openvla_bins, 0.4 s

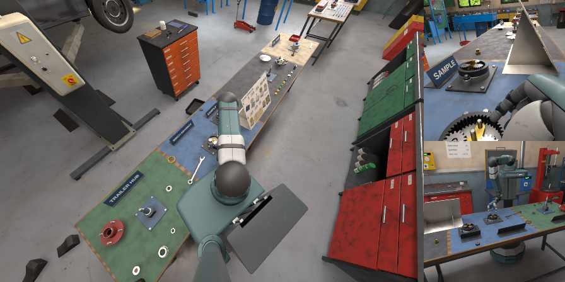R 32 4 1074, -51 -8 86, 69 -64 34, 29, tips 15 15 124, 15 75 125, 6 43 74. Base. Camera 1850, 0 -52 -86

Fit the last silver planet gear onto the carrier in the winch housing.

125 126 121 128 127 127 84 128 123 128 129 134 128 128 128 128 128 128 128
